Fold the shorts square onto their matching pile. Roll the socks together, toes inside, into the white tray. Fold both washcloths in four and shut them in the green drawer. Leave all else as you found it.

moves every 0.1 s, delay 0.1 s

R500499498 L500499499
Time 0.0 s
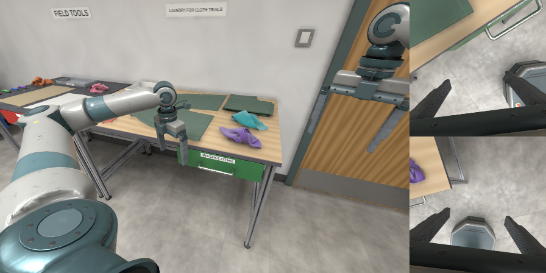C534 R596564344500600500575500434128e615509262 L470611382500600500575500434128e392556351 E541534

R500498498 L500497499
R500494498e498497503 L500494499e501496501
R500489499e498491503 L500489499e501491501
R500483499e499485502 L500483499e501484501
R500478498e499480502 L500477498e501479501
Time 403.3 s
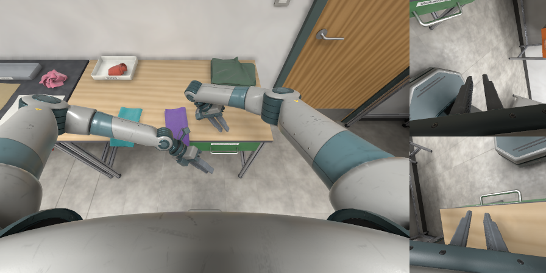C560 R529678364553583481422556527029e560594331 L509681311566572477568431476026e392590320 E500560

R501501494504503502500 L493499499504500502500
R501501491506505503503e514499501 L489498498505501503500
R502502489507507504500 L484498498507501504500
R503502487509508505500 L480498498509501504504
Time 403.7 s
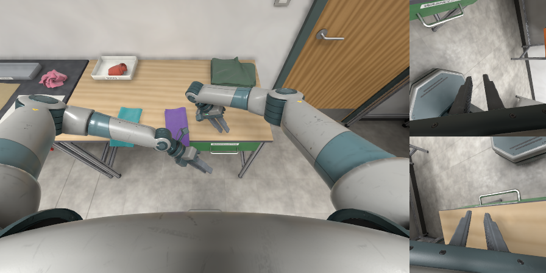C560 R529679362550585484422552535032e566594331 L505681310563575481570434472026e389589318 E500560

R502503484510510507500 L476498499511501505500
R502504483512511507500 L472498499512502506505
R503505483513512508500 L469497499514502507500
R503506482514513508500 L467498499515502507503
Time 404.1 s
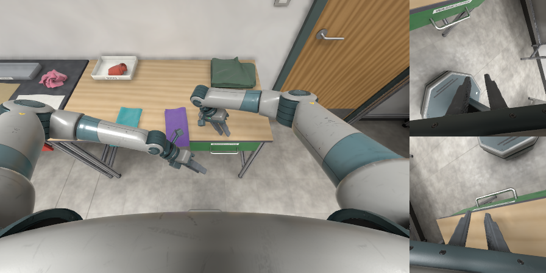C560 R530680357542590490423542548032e577597329 L497680311559580489573442464032e381589313 E500560

R503506482515514509500 L465498500516502507500
R502507481515514509500 L463497501517502508503e473498475
R502507482516515509500 L461497500518502508500e473497474
R503508482516515509500 L460497500518502509503
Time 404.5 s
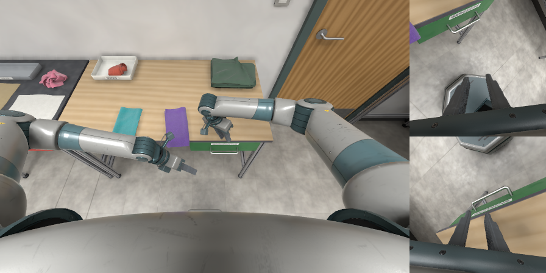C560 R530683352532595500429524566032e589602323 L485680311552586503576456452038e371589304 E500560

R503508484516514509500 L459497499519502509500
R503508485515514509500 L458497500519502509500
R502508487515513509500 L458497500519502509500
R502509488514513509500 L458498500519502509505
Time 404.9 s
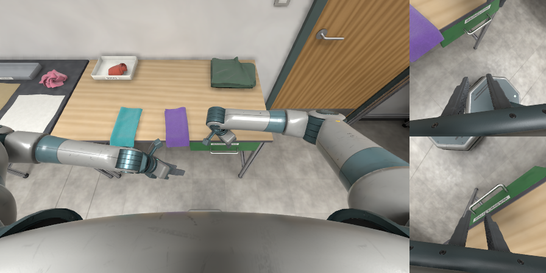C560 R531686347523596514440503580032e598607316 L470679311543588522578476442041e362588292 E500560

R502509491513512508500 L459498500519502509500
R502509494512512507500 L461498500519502509500e480497466
R501510497511511508500 L462498500519502509500e482496468
R501513498509511509500 L464499500518502508504e484496470
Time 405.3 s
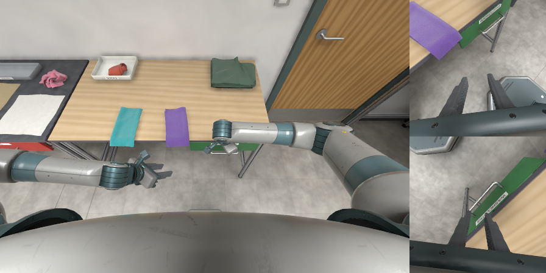C560 R531690344517595527455483588032e603612310 L455679312534584542578500437046e354588280 E500560

R502515500508511510500 L466499500517502508500
R502517500508512510500 L468498500516502508500
R501519500508512511500 L470499500515503509500
R501521501508512511500 L472500501513503511503
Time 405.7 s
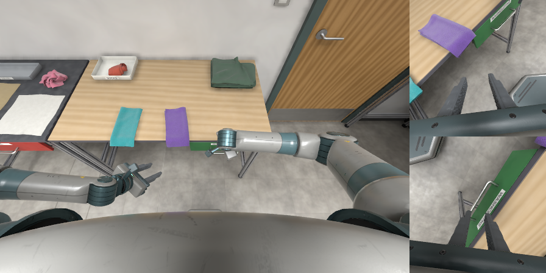C560 R532695344510594534470470591032e606617303 L443678312528578557575519436050e350586271 E500560

R502522501507512510500 L471501503512504513500
R501523502507511510500 L471502505511504514500
R501524502507510509500 L470503507512504514500e497498494
R501524502507509509500 L469505507512504515503
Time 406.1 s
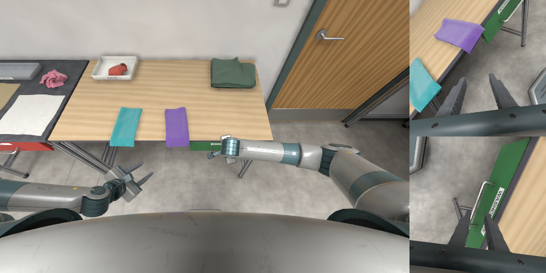C560 R532702345505592540485461591032e608622295 L434679314521573565568537437053e348586267 E500560

R501524503506508508500 L469506508513505515500
R501523502505507507500 L469506509513505516500
R501521502504506505500 L468507510513505516500
R501520503e495506494 L469508511513505516503
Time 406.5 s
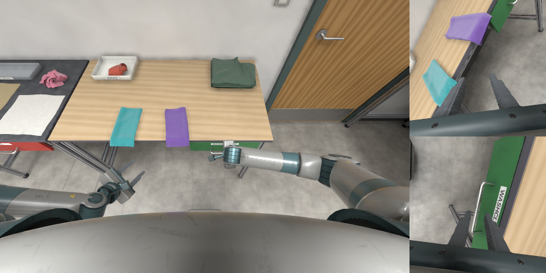C560 R532711346501589545497455589032e608626289 L424681317512566574556557440056e348586265 E500560

R501519504502502502500e494504498 L469508512513505516500
R501518506 L470508513512504516500
R500518507 L470509513512504515500
R500518509 L471509513512504515500e505509503
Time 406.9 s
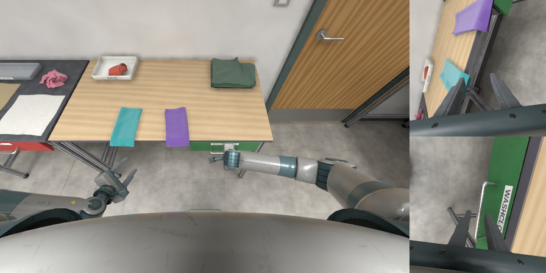C560 R532718348500588547501453588032e606628289 L412685322505554584539576448059e348589264 E500560

R501517509 L472508513512504515500e505509504
R501515508 L473508512511504514503e506510504
R501511507 L475508512511504513500
R501508505500500500491 L476508512510504513500
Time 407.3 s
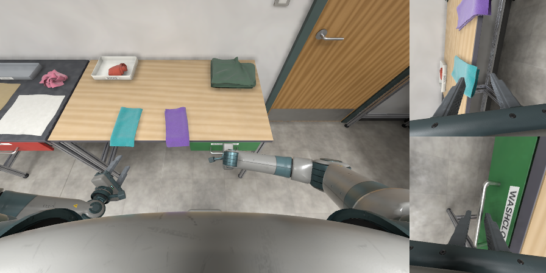C560 R532724351500588547501453588032e603629289 L403688327502544590525587457062e350592264 E500560

L478507511510504512500
R500501501500500500479 L480507511509503511500
L482506509508502510500
R501502498499500500494 L484506508506502509500
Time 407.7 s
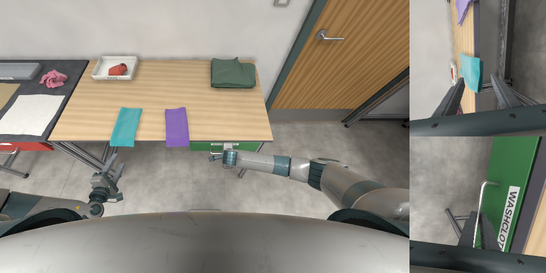C560 R532725353500588547500453588012e602629290 L395691331501533594510594467062e353596265 E500560

R501502498499500500494 L487504507505502507500
R501502498500500501494 L490503506505502506500
L493502504
L495501502502500503500
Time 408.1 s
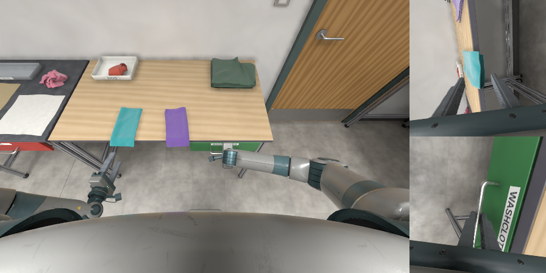C560 R532725353500588547500453588012e602629290 L391693333501527596502596473062e354598265 E500560

L498500501
L500499500501500501500
hold
hold
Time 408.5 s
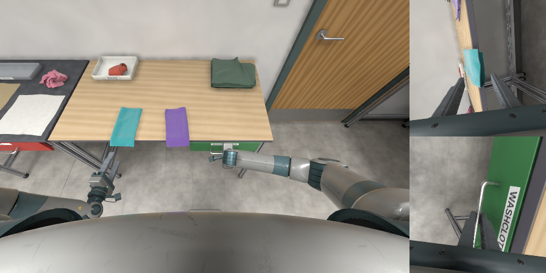C560 R532725353500588548500452588012e602629290 L390693334500526597500597474062e355599265 E500560

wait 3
L501499500
hold
hold
R501502497
R501502495
R501501491
R501501486
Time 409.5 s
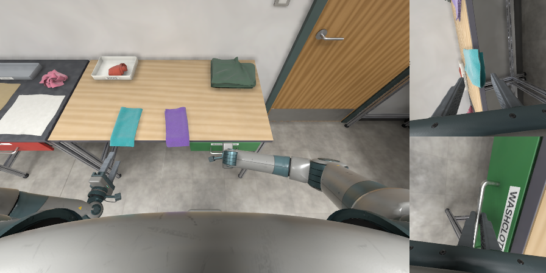C560 R532725352500588548500452588012e603629289 L390693334500526597500597474062e355599265 E500560

R501501479
R501501473
R501501468
R501501464
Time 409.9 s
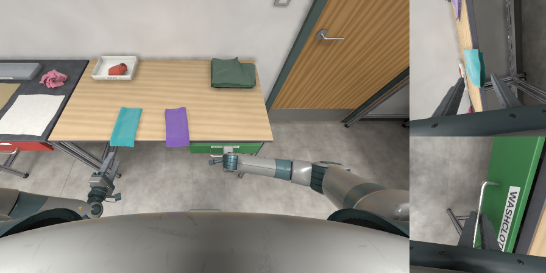C560 R532725346500588548500452588012e605631285 L390693334500525597500597475062e355599265 E500560

R501502462
R501502461
R501502461e506504484
R501502460
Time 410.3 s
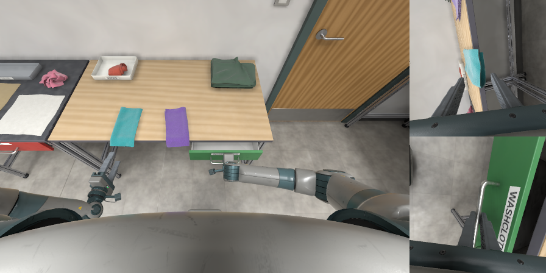C560 R532725335500588548500452588012e607633279 L390693334500525597500597475062e355599265 E500560

R501502460 L501499500
R501502460
R501502460
R501502460
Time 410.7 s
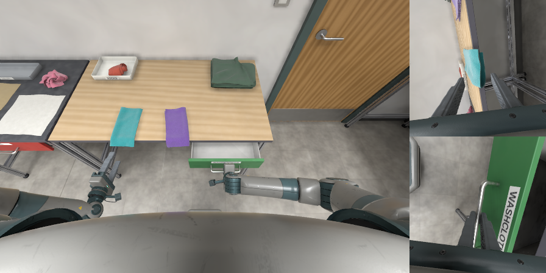C560 R532725322500587548500452587012e609635272 L390693334500525597500597475062e355599265 E500560

R501502460
R501502461
R501502463e503504485
R501502466498501500500
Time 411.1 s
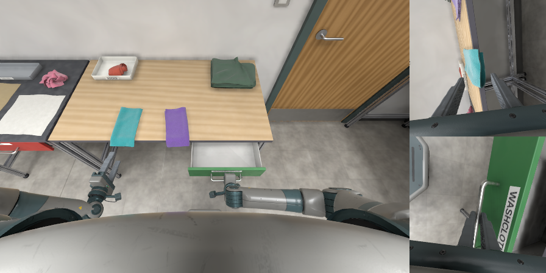C560 R532725310500587548500452587012e611636265 L390693334500525597500597475062e355599266 E500560

R501502472
R501502478
R501502485
R501502490
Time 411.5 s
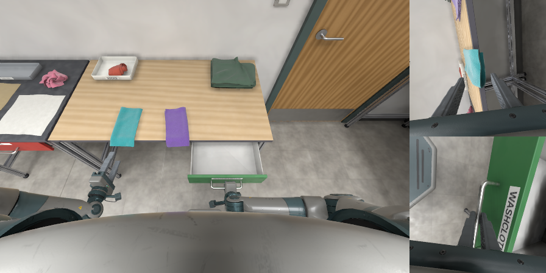C560 R532725302500588548500452588012e611637262 L390693334500526597500597474062e355599266 E500560

hold
hold
hold
R501502493
R501502489
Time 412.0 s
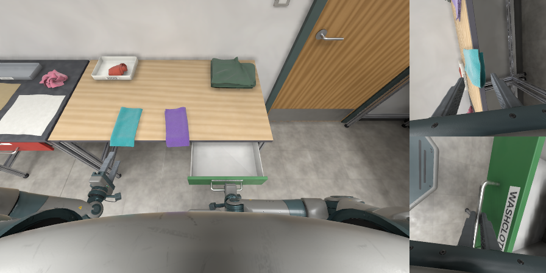C560 R532725301500588548500452588012e611637261 L390693334500526597500597474062e355599266 E500560

R501501483
R501501478
R501501476
R501501476
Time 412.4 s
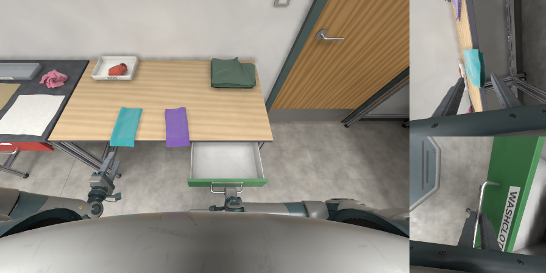C560 R532725296500588548500452588012e612638258 L390693334500526597500597474062e355599266 E500560

R501501478
R501501480
R501500482
R501500482
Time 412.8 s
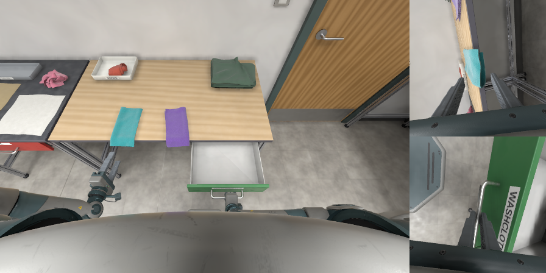C560 R532725290500588548500452588012e612638254 L390693334500525597500597475062e355599266 E500560

R501500482e501500494
R501500482
R501500483
R501500484
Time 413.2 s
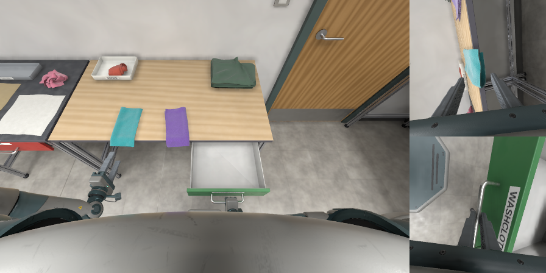C560 R532725285500588548500452588012e612639252 L390693334500525597500597475062e355599266 E500560

R501500485
R501500486
R501500488
R501500490
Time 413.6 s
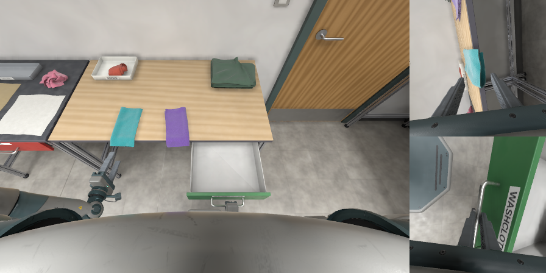C560 R532725280501588548500452588012e612639249 L390693335500526597500597475062e355599266 E500560

R501500492
R501500494
hold
hold
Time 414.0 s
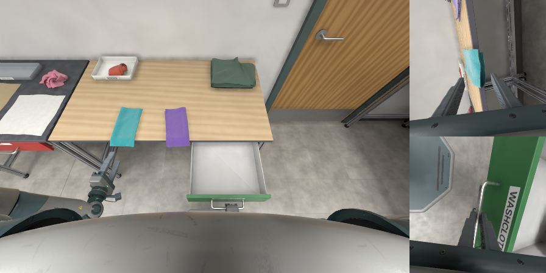C560 R532725278501588547500453588012e612639248 L390693335500526597500597474062e355599266 E500560

hold
L501500502501500500500
L501502505503500500500
L501506510505500500500
L501508514508500500500
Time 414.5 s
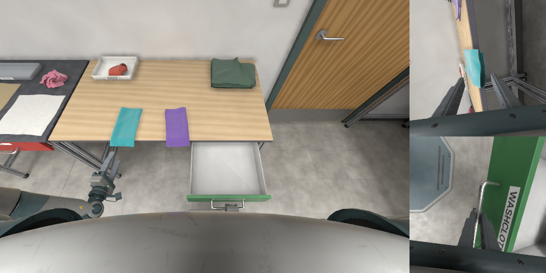C560 R532725278501588547500453588012e612639248 L390694336501524597500597476062e356601267 E500560

L502510518509500500500e521524511
L502510520509500501500
L502508522508500501500
L501506522507499500500
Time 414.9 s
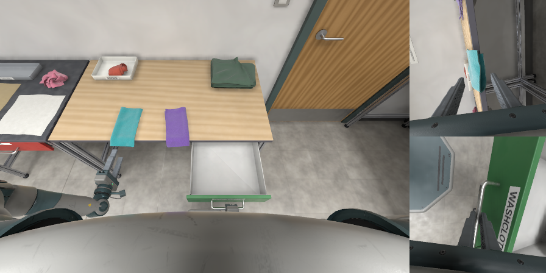C560 R532725278501588547500453588012e612639248 L390698342501514599500599486062e363609270 E500560

L501504521505499500500
L501502521504499500500
L501500522
L501500523502500500500
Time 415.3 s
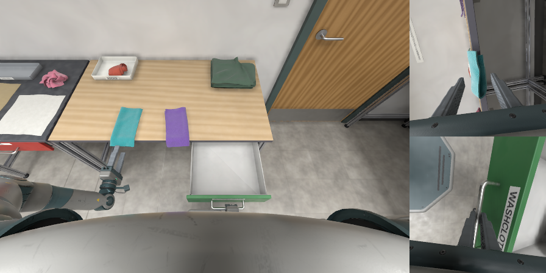C560 R532725278501588547500453588012e612639248 L390700350500507600500600493062e368614272 E500560

L501500522
L500499520501500500500
L501499515
L501499511501500500494
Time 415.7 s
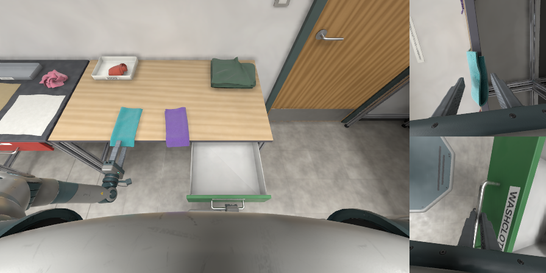C560 R532725278501588547500453588012e612639248 L390700357501506600500600494062e371615275 E500560

L501498505
L501497501500500500487
L500496499
L500495498500500501487e497496503
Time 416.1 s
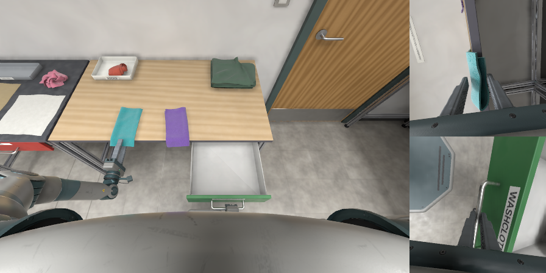C560 R532725278501588547500453588012e612639248 L390700360501505600500600495043e371615275 E500560

L501494497e498496503
L501494497500500500488e497497502
hold
L501496498500500500490
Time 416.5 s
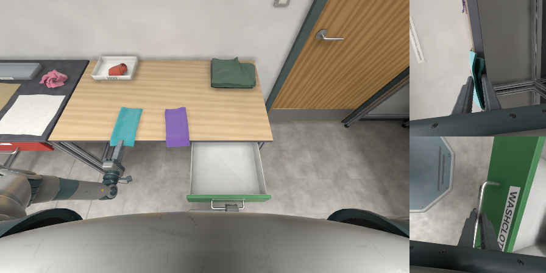C560 R532725278501588547500453588012e612639248 L390698359501505600500600495019e370613276 E500560

L501496498
L501496498
hold
hold
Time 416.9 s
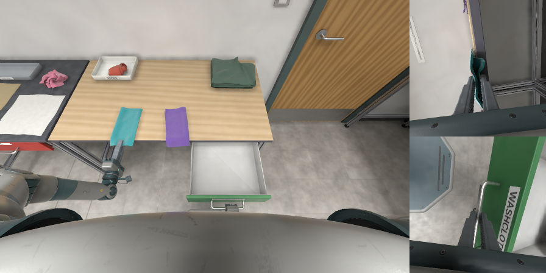C560 R532725278501588547500453588012e612639248 L390697359501505600500600495015e369613276 E500560

hold
hold
L501498498
hold
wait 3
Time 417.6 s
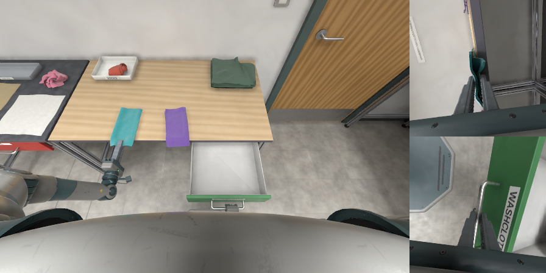C560 R532725278501588547500453588012e612639248 L390697358501505600500600495015e369613276 E500560

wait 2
L501497500499500500500
L501495501498500500500
L500492503495500500500
L501489505493500500500
L501485507491500500500
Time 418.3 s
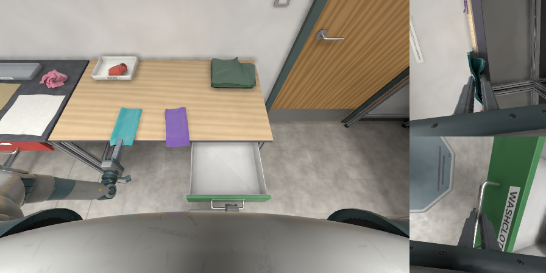C560 R532725278501588547500453588012e612639248 L390696359500509600500600491014e366609276 E500560

L501482508489500500500
L502478510487500500500
L502476510485501500500
L502474510484501500500
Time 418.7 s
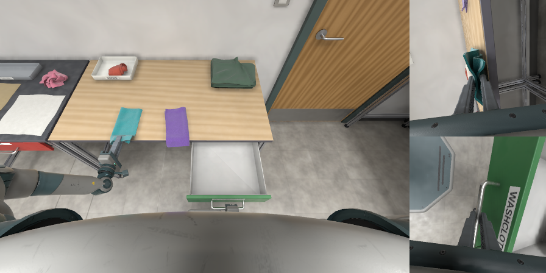C560 R532725278501588547500453588012e612639248 L390690362499522597500597478014e358597277 E500560

L502473509483501500500e477455502
L503473507483501500500
L503472506482501500500
L503472504482501500500
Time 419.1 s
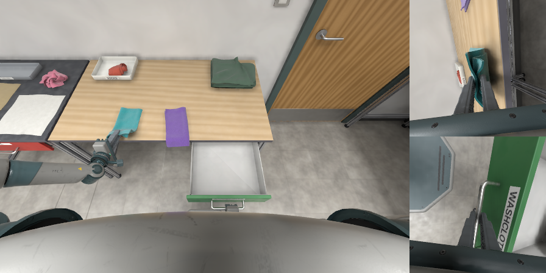C560 R532725278501588547500453588012e612639248 L391681366500541591499591459014e350582277 E500560

L503471503483500499500
L504469501483500499500
L505467500482500499500
L506464499480500500490e492457504
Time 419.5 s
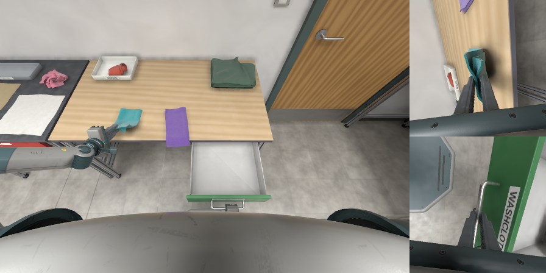C560 R532725278501588547500453588012e612639248 L391670367500562579500579438012e345568276 E500560

L508461499479500500494e495454509
L510459498478501500500e498453512
L511458498478500500500
L511457497478500500500
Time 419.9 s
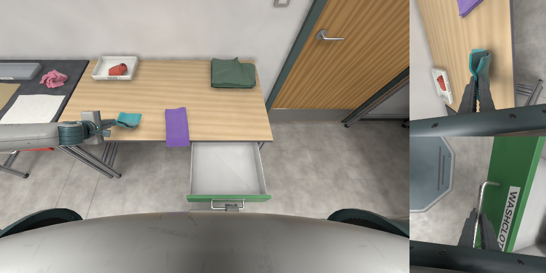C560 R532725278501588547500453588012e612639248 L393659367500577564499564423006e344553279 E500560

L513457497477500500500e505470515
L514459496478500500500e506479516
L517463496479500500500
L514472496484500500500
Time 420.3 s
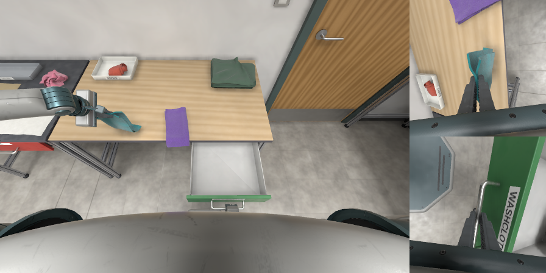C560 R532725278501588547500453588012e612639248 L397645366500590543500543410006e346544283 E500560

hold
hold
L501498499498500500500
L500498499
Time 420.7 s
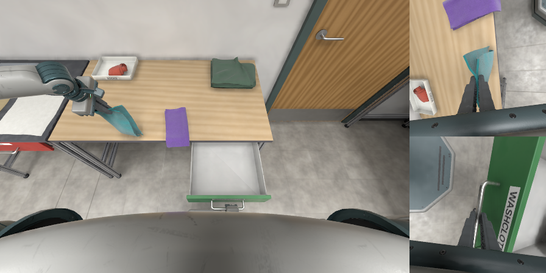C560 R532725278501588547500453588012e612639248 L400640366500594533499533406006e347542286 E500560

hold
hold
hold
hold
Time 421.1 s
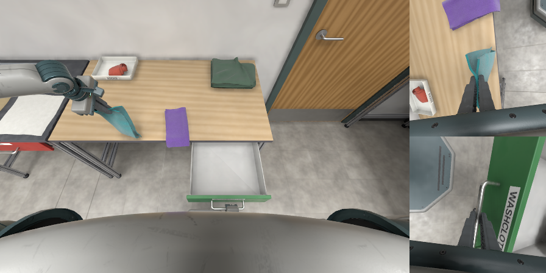C560 R532725278501588547500453588012e612639248 L400640366500595532499532405006e347542286 E500560

hold
hold
hold
hold
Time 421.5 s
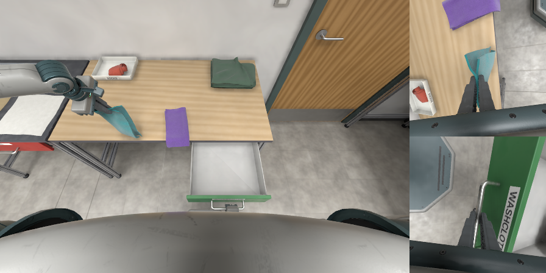C560 R532725278501588547500453588012e612639248 L400640366500595532500532405006e347542286 E500560

hold
hold
hold
hold
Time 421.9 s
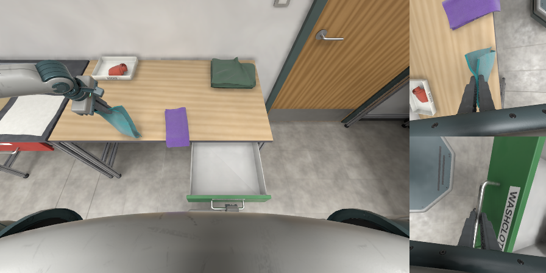C560 R532725278501588547500453588012e612639248 L400640366500595532500532405006e347542286 E500560

hold
L504496498499500500500
L506494497498500500500
L510490496496500500500
